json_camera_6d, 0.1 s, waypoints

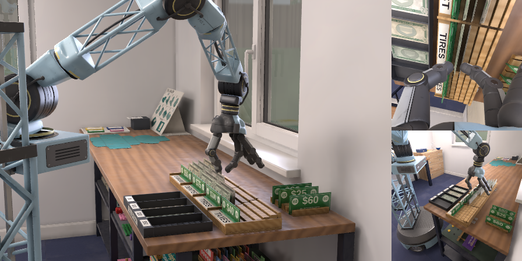R 94 118 1780, -10 99 12, 91 4 41, 13, tips 0 -19 176, 30 125 157, 0 17 178, -30 125 157. Base. Camera 539, 0 -99 -15
{"arm": {"position": [0.094, 0.118, 1.780], "rotation": [-0.402, -0.156, 0.902, 0.910, 0.045, 0.413], "gripper": 0.013, "thumb": [0.000, -0.019, 0.176], "index": [0.030, 0.125, 0.157], "middle": [0.000, 0.017, 0.178], "ring": [-0.030, 0.125, 0.157]}, "base": [0.000, 0.000, 0.000]}

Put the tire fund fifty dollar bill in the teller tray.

{"arm": {"position": [0.123, 0.174, 1.799], "rotation": [-0.281, -0.157, 0.947, 0.950, 0.091, 0.298], "gripper": 0.013, "thumb": [0.000, -0.019, 0.176], "index": [0.030, 0.124, 0.158], "middle": [0.000, 0.018, 0.178], "ring": [-0.030, 0.125, 0.157]}, "base": [0.000, 0.000, 0.000]}
